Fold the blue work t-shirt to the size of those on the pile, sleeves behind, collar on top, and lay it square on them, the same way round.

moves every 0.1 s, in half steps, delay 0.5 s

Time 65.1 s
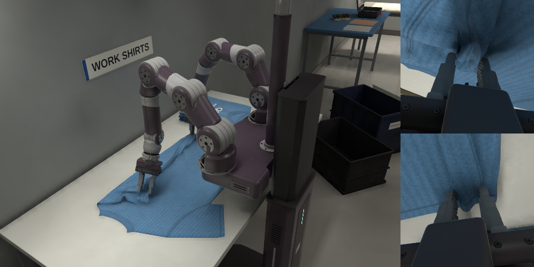C530 R486721624495600503417494555034e515603600 L435718512478591465597516480034e457598525

R522498486 L530498488
R522498486 L532498486
R522500486 L530498486
R522500486 L530500486
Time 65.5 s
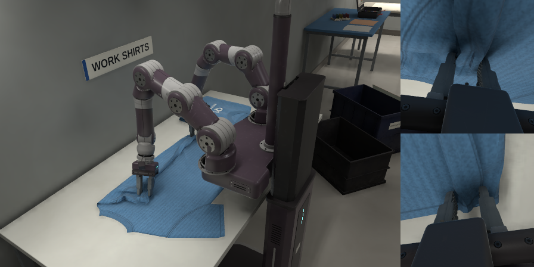C530 R486723623500600500417500555034e513605601 L435721511492593464598501480034e452600524

R522498484 L530500488
R522498484 L532500488
R522498486 L532498488
R522498486 L530498486
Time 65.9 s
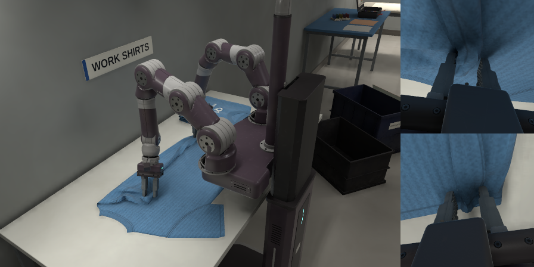C530 R491723620500600500417500556034e515604601 L441721509492593464598500480034e453599524

R522500486 L530500486
R522500486 L530500488
R522498486 L530498488
R520498486 L528500488
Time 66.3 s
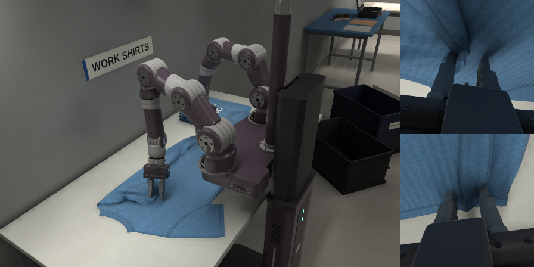C530 R495723618500600500417500555034e517602600 L446721507492593464598500480034e455599525

R512498490 L518500492
hold
hold
hold
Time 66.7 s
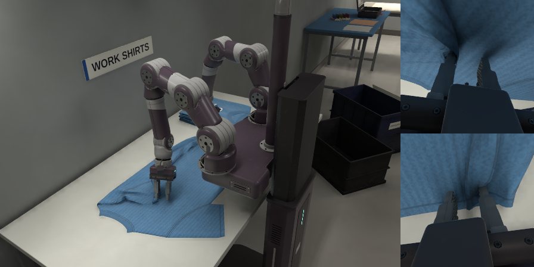C530 R500723614500600500417500555034e518601599 L454721504492593464598500480034e458599525

hold
hold
hold
R502500498
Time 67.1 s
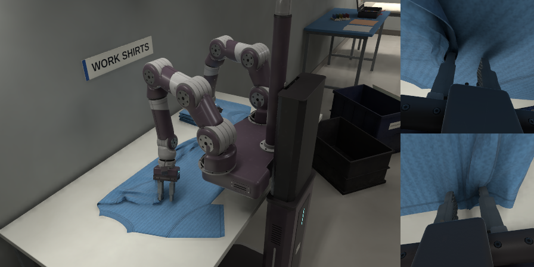C530 R502723613500600500417500555034e519600598 L457721503492593464598500480034e460599525

hold
R502502498
hold
R502502500
hold
R500500500
R494500502
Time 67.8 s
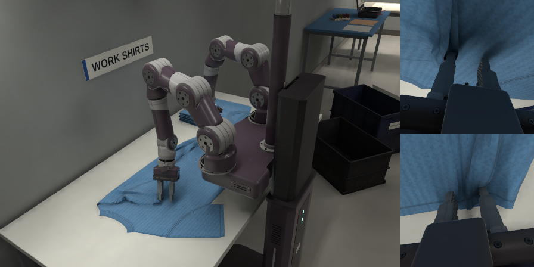C530 R502723613500600500417500555034e519600598 L457722503492593464598500480034e460599525

R488500506
R486500508
R488500508
R488498508
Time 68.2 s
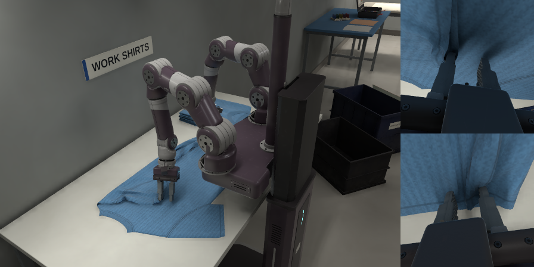C530 R502723613500600500417500555034e519601598 L457722503492593464598500480034e460599525

R488500508
R488500508
R488498508
R488500508
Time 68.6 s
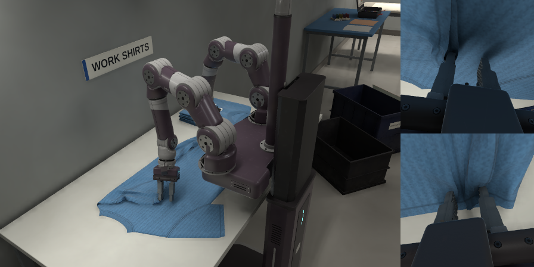C530 R499724615500600500417500555034e518601599 L457722503492593464598500480034e460599525

R488500508
R488498508
R488500508
R488500508
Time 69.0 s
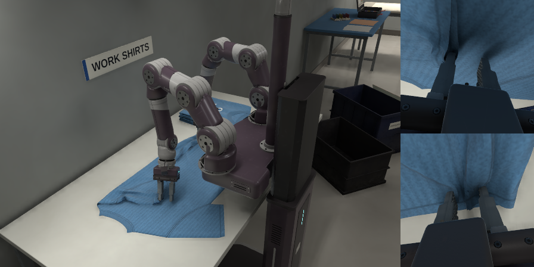C530 R496723617500600500417500555034e517602599 L457722503492593464598500480034e460599525

R488498508
R488500506
R490500506
hold
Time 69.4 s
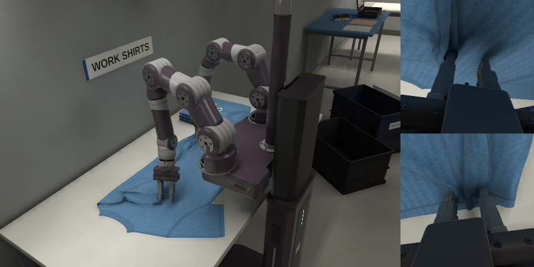C530 R493723618500600500417500555034e516603600 L457722503492593464598500480034e460599525

hold
hold
hold
R502490498 L502492498
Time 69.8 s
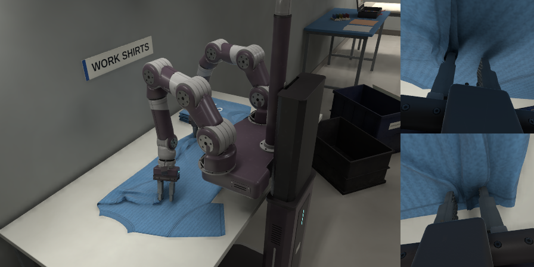C530 R491724620500600500417500555034e515604601 L457722503492593464598500480034e460599525

R502478498 L502482498
R504470498 L502476496
R506464498 L500470494
R508456498 L500464492
R510450498 L498458490502500500500
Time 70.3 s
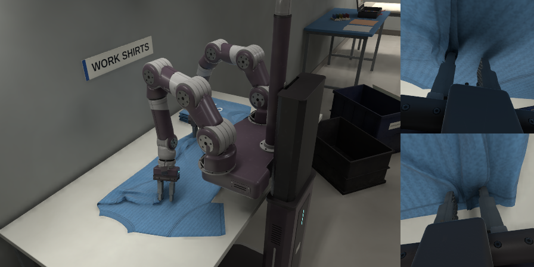C530 R490723621500600500417500555034e515604601 L457721503492593464598500480034e460599525

R514446496 L494452488506498498500
R518442496 L490448486510496498500
R522438496 L486444484514494498500e525442434
R526434496 L484440480514494498500e537442426
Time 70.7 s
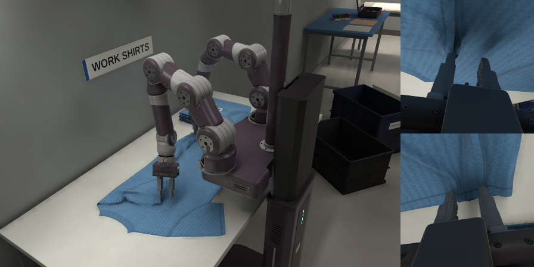C530 R491716620500600500417500555034e517600599 L457715502492593464598500480034e462594523

R528434496 L482436476514496498500
R530434498500500500500 L480434476514496498500
R532436500 L478436474514494498500
R534438500 L476438472514494498500
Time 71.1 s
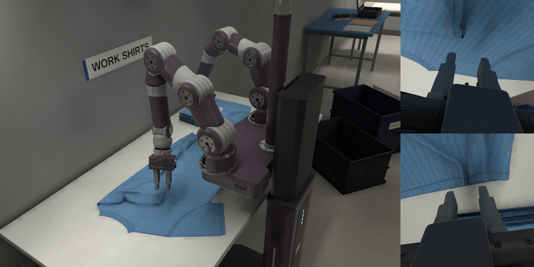C530 R494704620500600500417500556034e523590595 L455704499494595469598500481034e464583515

R534444498 L476442470512496498500e551478453
R534448498 L476444470512496498500e550488463
R532452500e530472480 L476450470512496498500e536490472
R528456502e522470486 L478456470510496498500
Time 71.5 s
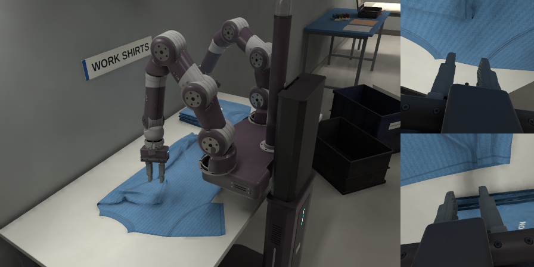C530 R501690619499600501417499556034e532581589 L450690494496598480599501485034e473570499

R526464504e518474490 L480462474510496498500e514494484
R522470504e516480490 L482470476508498498500
R520476502e514488490 L486476480506498500500
R516482502e510490494 L490482484506498500500e506500492
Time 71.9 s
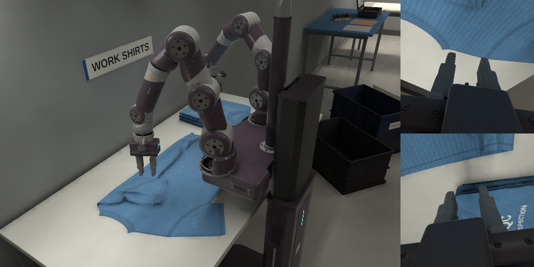C530 R508678619499600501417499556034e542574583 L445678488498600491599501489034e485565488

L496490490e504504496
R504498500 Le502502500
R502498500
hold
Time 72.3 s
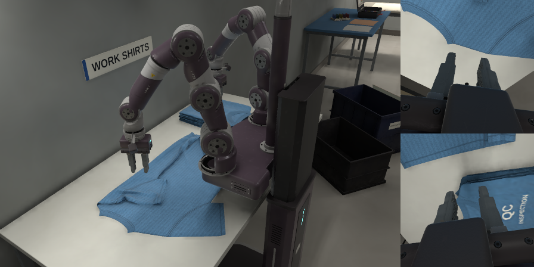C530 R512671620500600500417499556034e546569579 L441671483500600498600500491034e488563484

hold
hold
hold
R500500502
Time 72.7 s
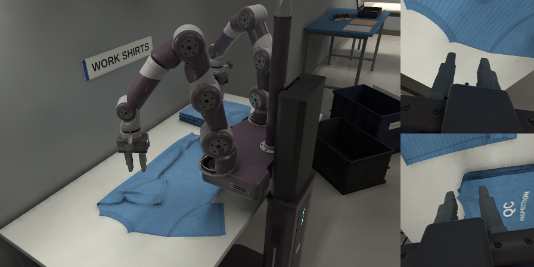C530 R515668620500600500417500556034e548567579 L439668481500600500600500491034e489563483

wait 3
B497500500
B487500500
B473500500
B460500500
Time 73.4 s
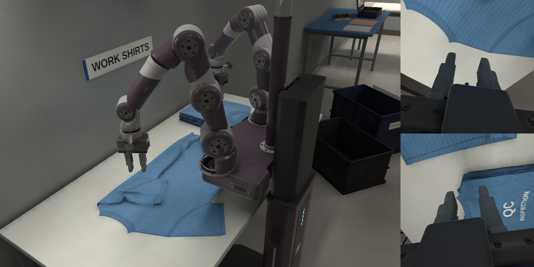C530 R514669620500600500417500556034e547567579 L439668481500600500600500491034e489563483

R512494492 B450500500
B444500499
B441500499
B443500500
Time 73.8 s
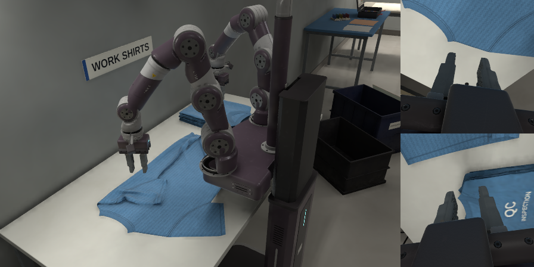C530 R516669619501600500417501556034e549567578 L442669480501600500600499491034e491563482

B448500500
B457500500
B468500500
B481500500
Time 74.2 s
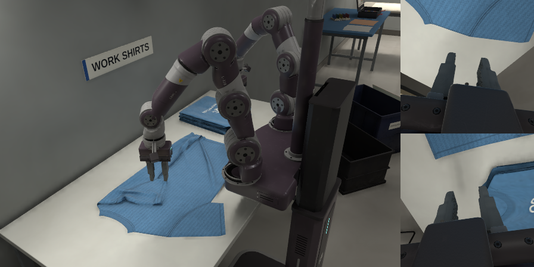C530 R537668605500600500417500556034e567567565 L462668466500600500600500491034e509563470

hold
hold
hold
hold
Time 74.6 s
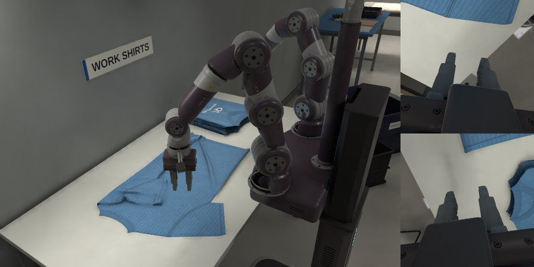C530 R555668593500600501417499556034e586567553 L480668454500600500600500491034e527563457

hold
R500508496500500500506 L516510504500500500506
R494524496 L522524514
R488536496502500502500 L526534522500498500500
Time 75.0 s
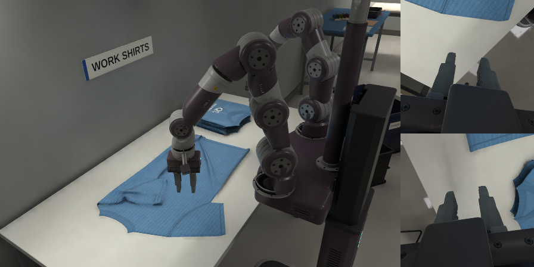C530 R557669592500600500417500556034e590567550 L482668452500600500600500491034e531563455

R486542494 L532540526e496506508
R486548494 L538546525
R486552494500500502500 L540552525500498500500
R486558494 L540558527
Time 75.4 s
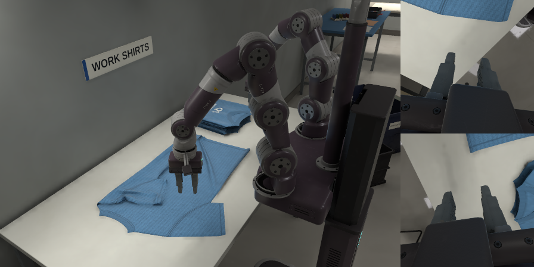C530 R557670591500600500417500556040e589568551 L484670453500600500600500491040e531563455

R484562494502500502500 L538562527
R486564494 L536564524502498502500
R488566494502500504500 L534566522
R490568494 L530566518500498500500
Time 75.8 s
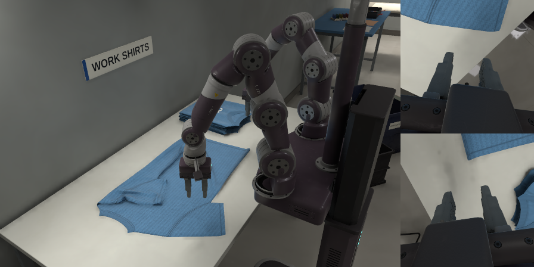C530 R553681590500600501417499556040e585571555 L491680459500600500600500493040e529564457

R490566494 L526564516500498500500
R492564496502500502500 L520562514500498500500
R496558498502500504500 L516558510500498500500
R498554496 L514552506
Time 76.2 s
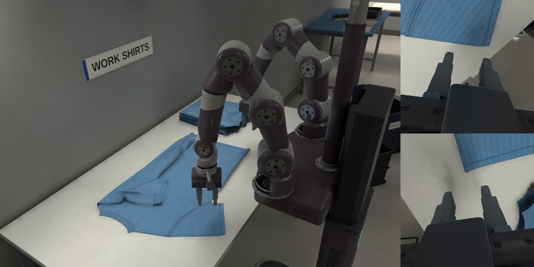C530 R550695589499600501417498556040e577578561 L499695465500600500600500494040e519569461

R498548498502500502500 L512546504502498502500
R498538498 L508538504
R500528498 L504530502
R500514498 L502516500
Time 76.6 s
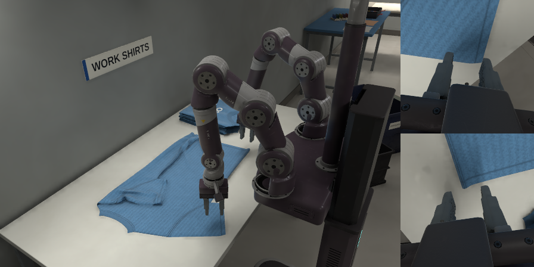C530 R547710588497600502417496556040e569587568 L504710469500600500600500496040e504581468

hold
hold
hold
R502500500
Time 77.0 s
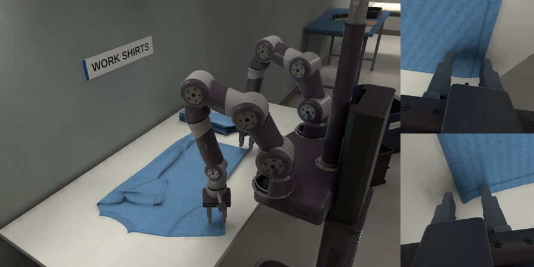C530 R547720588496600502417495556040e564595573 L506720470500600500600500497040e495593473

R500506500 L500504500
R500510500 L498508500
R500510502 L496508500498498498500
R498510502502498502500 L494508500
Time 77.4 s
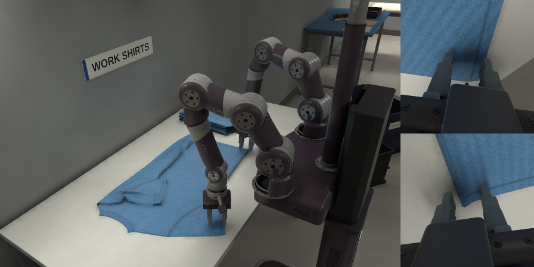C530 R546721588496600503417495556040e563597573 L506721470500600500600500497040e493596474

R500508500 L498506500500500500500
R502504500500500500500 L502504498
R502502500 L502504498
R500502500
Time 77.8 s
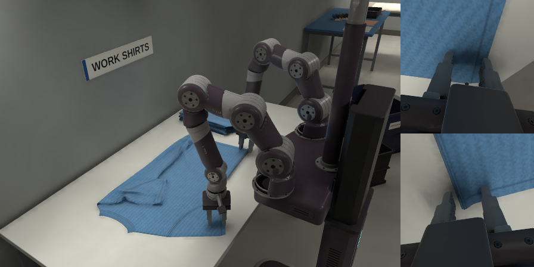C530 R546723588496600503417495556040e562598574 L505723470500600500600500497040e492597474

R500504498 L500502500
R502504498 L500502500
R502504500 L502504498
L502504498
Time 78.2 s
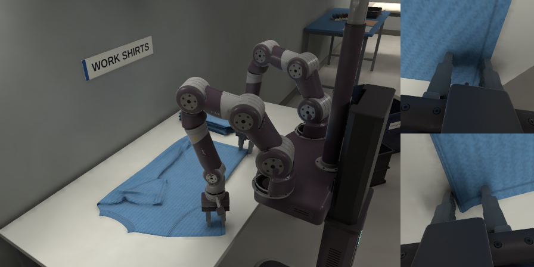C530 R546725588495600503417494555040e562600574 L505724470500600500600499497040e491599475

hold
R502502500
hold
hold
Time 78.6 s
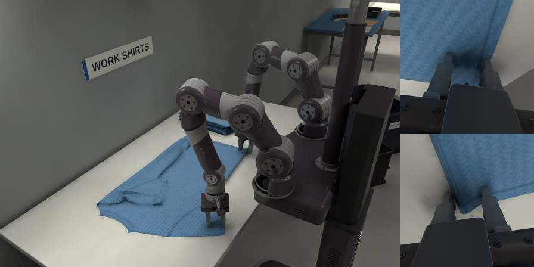C530 R546725588495600503417494555040e561601575 L504725470500600500600500497040e491599475

R502502500500500500497 L502502500500500500497
R500502500 L500502500
L500502500500500500497
R498502500500500500497 L498504500
R498502502 L498502500500500500497
R498502502500500500497 L498502500
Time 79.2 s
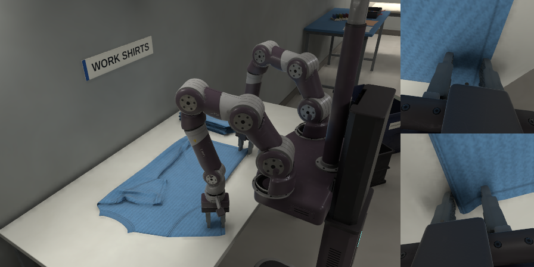C530 R546725588495600503417495555040e561601575 L504725470500600500600500497040e491600475

L498504500500500500497
R498502500500500500497
L498502498500500500497
R498504500500500500497 L496502498
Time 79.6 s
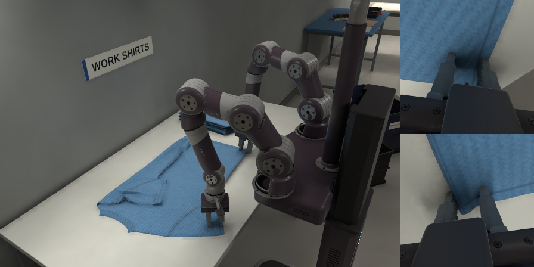C530 R546725589496600503417495555034e561601575 L504725470500600500600500497034e491600475

L496502500500500500497
R500502500498500500497
L498504500500500500497
R500504500500500500497
